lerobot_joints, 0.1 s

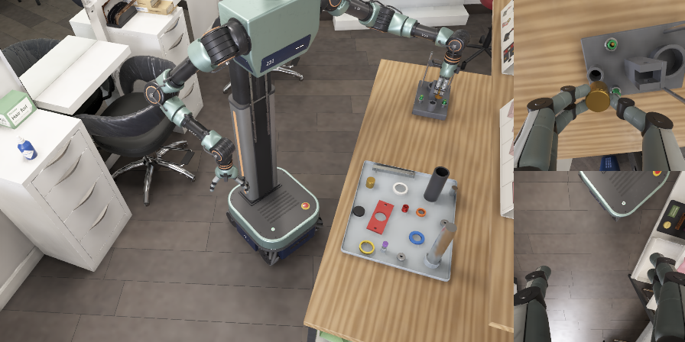R joints -49 31 119 22 -68 -34, 159 -338 817, 0 0 -100, 64 77 0, 126, tips 0 -75 146, 12 74 147, -12 74 147. L joints 11 56 73 -125 91 95, 437 602 982, 1 -1 -100, -32 95 -1, 22, tips 0 20 145, 12 -19 146, -12 -20 146. Torso joints 850. Base. Camera 1074 -809 2129, -53 36 -77, 62 79 -6
{"right_j1.pos": -48.6, "right_j2.pos": 31.5, "right_j3.pos": 119.3, "right_j4.pos": 21.8, "right_j5.pos": -67.7, "right_j6.pos": -34.1, "right_grip.pos": 100, "right_thumb_x.pos": 0.0, "right_thumb_y.pos": -74.9, "right_thumb_z.pos": 145.6, "right_index_x.pos": 11.5, "right_index_y.pos": 73.7, "right_index_z.pos": 146.7, "right_middle_x.pos": -11.5, "right_middle_y.pos": 73.7, "right_middle_z.pos": 146.7, "left_j1.pos": 11.1, "left_j2.pos": 55.6, "left_j3.pos": 73.0, "left_j4.pos": -125.5, "left_j5.pos": 90.9, "left_j6.pos": 94.8, "left_grip.pos": 18, "left_thumb_x.pos": 0.0, "left_thumb_y.pos": 19.9, "left_thumb_z.pos": 144.8, "left_index_x.pos": 11.5, "left_index_y.pos": -19.4, "left_index_z.pos": 146.1, "left_middle_x.pos": -11.5, "left_middle_y.pos": -19.7, "left_middle_z.pos": 146.3, "t1.pos": 849.7, "forward.pos": 0.0, "left.pos": 0.0, "turn_left.pos": 0.0}

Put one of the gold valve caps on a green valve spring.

{"right_j1.pos": -48.6, "right_j2.pos": 31.5, "right_j3.pos": 119.3, "right_j4.pos": 21.7, "right_j5.pos": -67.8, "right_j6.pos": -34.1, "right_grip.pos": 100, "right_thumb_x.pos": 0.0, "right_thumb_y.pos": -74.9, "right_thumb_z.pos": 145.6, "right_index_x.pos": 11.5, "right_index_y.pos": 73.6, "right_index_z.pos": 146.8, "right_middle_x.pos": -11.5, "right_middle_y.pos": 73.6, "right_middle_z.pos": 146.8, "left_j1.pos": 17.9, "left_j2.pos": 52.8, "left_j3.pos": 62.7, "left_j4.pos": -130.5, "left_j5.pos": 89.8, "left_j6.pos": 106.2, "left_grip.pos": 6, "left_thumb_x.pos": 0.0, "left_thumb_y.pos": 6.0, "left_thumb_z.pos": 139.3, "left_index_x.pos": 11.5, "left_index_y.pos": -8.5, "left_index_z.pos": 142.3, "left_middle_x.pos": -11.5, "left_middle_y.pos": -7.8, "left_middle_z.pos": 142.4, "t1.pos": 849.7, "forward.pos": 0.0, "left.pos": 0.0, "turn_left.pos": 0.0}
